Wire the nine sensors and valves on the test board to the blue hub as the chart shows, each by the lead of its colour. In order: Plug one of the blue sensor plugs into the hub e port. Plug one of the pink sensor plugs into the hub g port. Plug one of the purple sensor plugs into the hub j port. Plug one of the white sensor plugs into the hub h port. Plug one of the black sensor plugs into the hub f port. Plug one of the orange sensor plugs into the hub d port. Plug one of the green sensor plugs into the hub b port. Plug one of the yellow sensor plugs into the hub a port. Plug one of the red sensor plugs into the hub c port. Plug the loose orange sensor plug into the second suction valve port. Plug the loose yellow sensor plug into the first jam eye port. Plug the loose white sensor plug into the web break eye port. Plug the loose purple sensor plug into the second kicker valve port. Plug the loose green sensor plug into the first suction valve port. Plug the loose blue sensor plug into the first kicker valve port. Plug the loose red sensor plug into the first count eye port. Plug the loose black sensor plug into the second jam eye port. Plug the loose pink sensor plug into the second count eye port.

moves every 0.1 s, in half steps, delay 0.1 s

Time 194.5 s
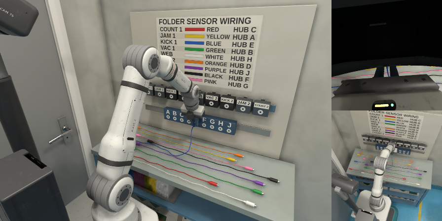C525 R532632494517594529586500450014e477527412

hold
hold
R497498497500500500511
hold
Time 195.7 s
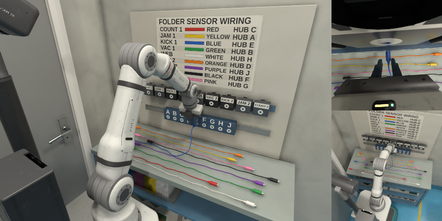C525 R528629491516594530589500454025e474524407

R416472459500466500500
R409482457498462501500
R406488457498462501500
R404496458500462500500
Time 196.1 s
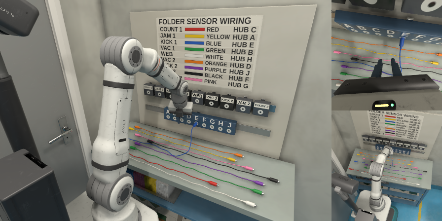C525 R512622483509594533597500476025e465519396

R403500459500462500500
R401506466500460500500
R400512477498460501500
R402520496500462503500
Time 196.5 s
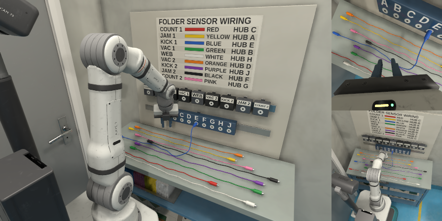C525 R492622475500594534600499503025e456516385

R407528513500462503500
R413536534500462500500
R422540550500460500500
R432542565501462502500
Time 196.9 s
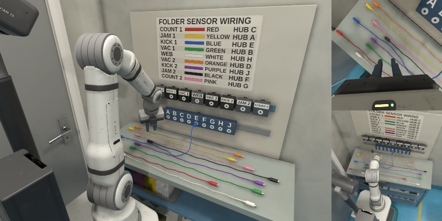C525 R472628476490594532595499530025e455516387

R443544572501462502500
R452544580500462500500
R459544584500460500500
R464546585501462502500
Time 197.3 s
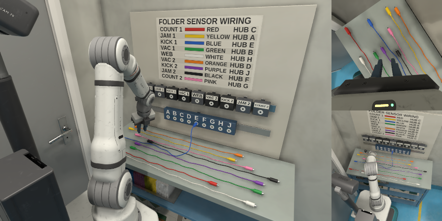C525 R460637490482594528583499555025e456520404

R469544584501462502500
R473542583501464502500
R479538578500466500500
R483532564500472500500
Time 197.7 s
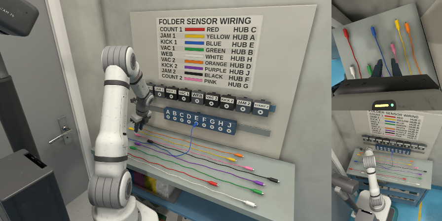C525 R453646508474594522565500576025e458530424

R489524549503480500500
R493514532503488500500
R497508518500492500500
R498502507
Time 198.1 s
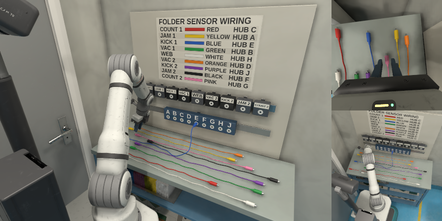C525 R450652518471594518552500585025e458538435

hold
hold
hold
hold
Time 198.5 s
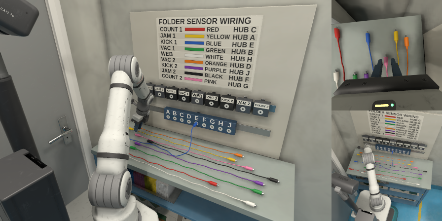C525 R450652519471594517551500586025e458539436

R502508496
R504518492
R505530490
R505536490501498502500
R503532495
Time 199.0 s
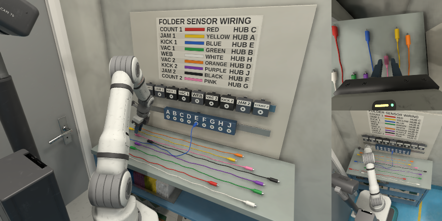C525 R450655518471594517551500586025e459539437

R502522499500500500500
R500512500
hold
hold
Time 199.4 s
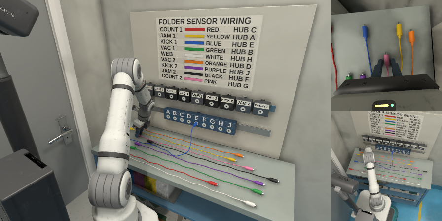C525 R451661517470594517550500587025e459541439

R500498500500500500476
hold
hold
hold
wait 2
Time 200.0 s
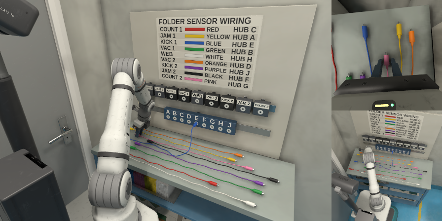C525 R451661517470594517550500587025e459542439

hold
hold
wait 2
R503488497500502500500
R506474495500506500500
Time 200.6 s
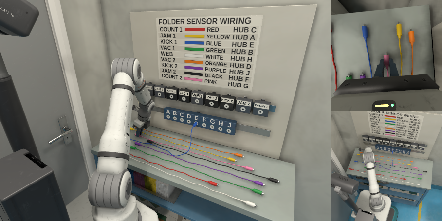C525 R451661517470594517550500587014e459541439

R516452491500512500500
R528436487500520500500
R543426480500530500500
R555428472500536500500
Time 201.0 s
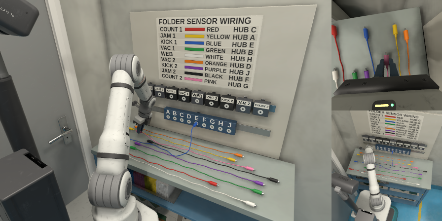C525 R454652516472594520557500582014e460536433

R567436467500540500500
R574442464500540500500
R579450460499540498500
R582454457499538498500
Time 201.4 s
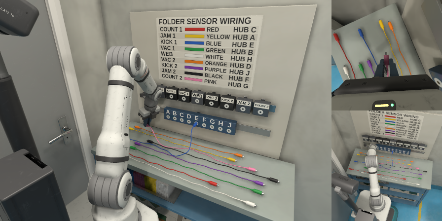C525 R467638510478594527577500563014e462528420

R586460459500538500500
R586464459498540501500
R587468458500540500500
R588472455499540498500
